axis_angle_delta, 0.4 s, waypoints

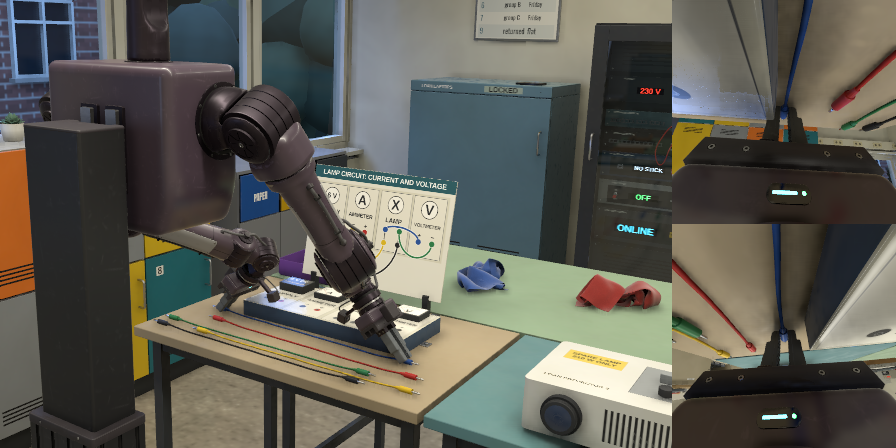R 531 -250 868, 4 -64 -76, 100 2 3, 11. L 552 286 866, 2 65 -76, -100 2 0, 11. Base. Camera -906 -1023 1546, 81 54 -23, 56 -83 2

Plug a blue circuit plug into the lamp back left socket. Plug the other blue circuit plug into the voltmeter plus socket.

right position: -0.6 1.4 9.1; rotation: 0.65 -0.76 0.00 21.6; gripper: 0.0
left position: -0.6 -3.3 9.1; rotation: -0.57 -0.82 0.01 21.7; gripper: 0.0
base: 0.0 0.0 0.0
